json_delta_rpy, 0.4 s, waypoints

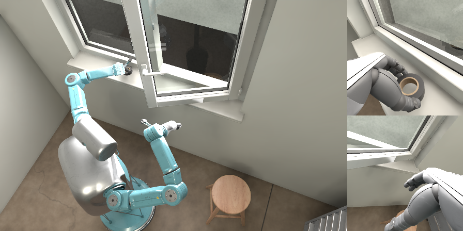R 435 -60 1264, -5 20 -98, 100 7 -4, 91, tips 15 -6 125, 21 99 126, 4 100 125. L 451 569 1081, 48 6 -87, 35 -93 13, 58, tips 15 -11 125, 21 -84 126, 4 -84 125. Camera 201 -658 2596, 20 44 -88, 87 -49 -5

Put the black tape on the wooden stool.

{"right": {"position": {"x": 22.3, "y": 32.4, "z": -44.0}, "rotation": {"roll": 8.3, "pitch": 3.2, "yaw": 1.7}, "grip": 0.87, "thumb": {"thumb_x": 0.0, "thumb_y": 1.1, "thumb_z": 0.1}, "index": {"index_x": 0.0, "index_y": -0.1, "index_z": -0.5}, "middle": {"middle_x": 0.0, "middle_y": -2.0, "middle_z": 0.0}}, "left": {"position": {"x": -12.5, "y": -68.0, "z": 16.8}, "rotation": {"roll": -17.2, "pitch": -4.4, "yaw": -0.2}, "grip": 0.45, "thumb": {"thumb_x": 2.0, "thumb_y": -30.3, "thumb_z": -6.1}, "index": {"index_x": -0.7, "index_y": 21.7, "index_z": -2.9}, "middle": {"middle_x": 0.5, "middle_y": 11.4, "middle_z": -1.9}}}
